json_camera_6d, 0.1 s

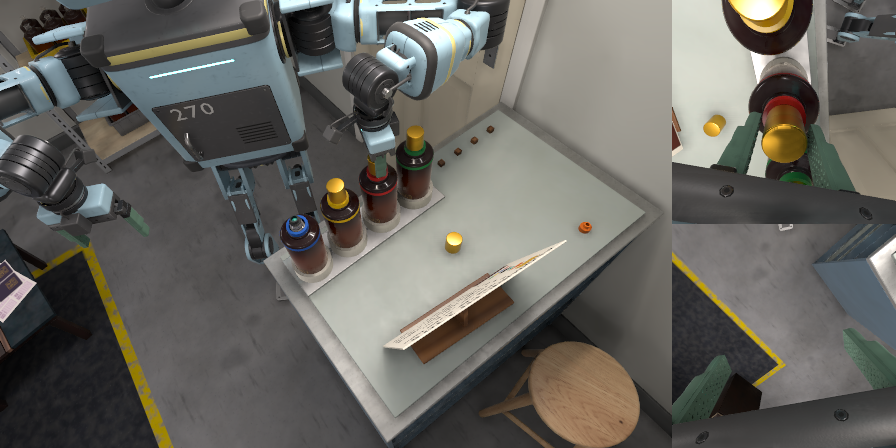R -424 21 790, 14 51 85, 98 -18 -5, 110. L 84 -129 857, 14 51 85, -24 -82 52, 45. Base. Camera 910, -14 -51 -85
{"right": {"position": [-0.424, 0.021, 0.790], "rotation": [-0.128, -0.842, 0.524, 0.982, -0.181, -0.051], "gripper": 0.110}, "left": {"position": [0.084, -0.129, 0.857], "rotation": [-0.961, 0.277, -0.012, -0.242, -0.816, 0.525], "gripper": 0.045}, "base": [0.000, 0.000, 0.000]}

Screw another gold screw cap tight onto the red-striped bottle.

{"right": {"position": [-0.425, 0.021, 0.790], "rotation": [-0.128, -0.842, 0.524, 0.982, -0.181, -0.051], "gripper": 0.110}, "left": {"position": [0.084, -0.129, 0.857], "rotation": [-0.961, 0.276, -0.011, -0.240, -0.817, 0.525], "gripper": 0.045}, "base": [0.000, 0.000, 0.000]}
